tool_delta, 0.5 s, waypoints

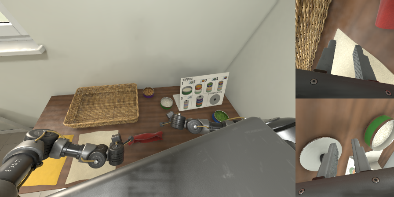R 169 710 333, 2 87 50, -50 -42 75, 25. L -196 720 195, -21 79 58, 26 62 -74, 30. Base. Camera 816, 0 81 59, 100 0 0

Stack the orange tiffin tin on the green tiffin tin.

R320431508518489480500 L499500500 B500500500
